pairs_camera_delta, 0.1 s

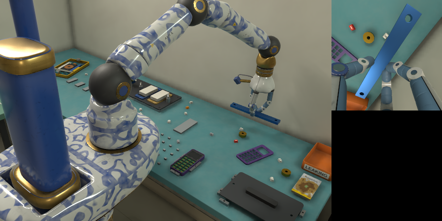R 351 -4 1226, -2 86 52, 65 -38 66, 15, tips 0 -34 146, 7 3 146, -5 2 146. Base. Camera 1516, 2 -86 -51

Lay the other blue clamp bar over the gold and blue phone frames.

position x=-47 y=-17 z=+27 rotation rx=-0.2 ry=-0.2 rz=+0.3 grip=-15 thumb thumb_x=+0 thumb_y=+6 thumb_z=-2 index index_x=-9 index_y=-4 index_z=-5 middle middle_x=+10 middle_y=-5 middle_z=-6 | base forward=+0 left=+0 turn_left=+0.0
